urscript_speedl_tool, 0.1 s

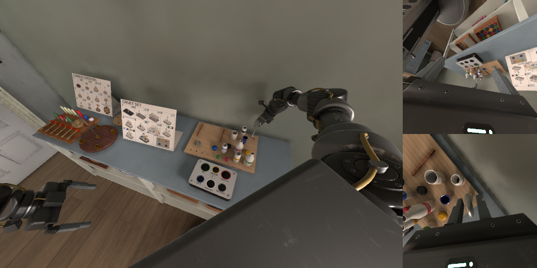R 381 666 651, -20 96 22, 73 0 68, 30. L -375 496 114, 54 82 19, -33 0 94, 110. Base. Camera 815, 0 76 65, 100 0 0

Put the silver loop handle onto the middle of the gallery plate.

speedl(in_tool([0.000, 0.000, 0.000, 0.00, 0.00, 0.00]), a=5) # right
rq_move(254) # right
speedl(in_tool([0.000, 0.000, 0.000, 0.00, 0.00, 0.00]), a=5) # left
rq_move(0) # left
set_base([0.000, 0.000, 0.00])
